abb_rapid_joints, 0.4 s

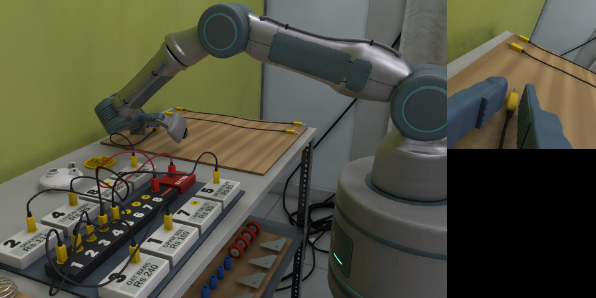R joints 20 68 64 -78 73 -56, 632 -463 902, -24 -91 -35, -97 23 7, 18. Torso joints 164. Base. Camera 395 750 1283, 2 -93 -36, -100 -2 0
MoveAbsJ [19.8,67.7,63.5,-77.7,73.1,-55.6], vmax, fine, tool0;
g_MoveTo 17.6;
Set_torso [164.3];
Set_base [0.0,0.0,0.0];

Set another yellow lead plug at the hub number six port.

MoveAbsJ [21.0,69.3,63.1,-78.9,71.9,-54.6], vmax, fine, tool0;
Set_base [0.0,0.1,0.0];
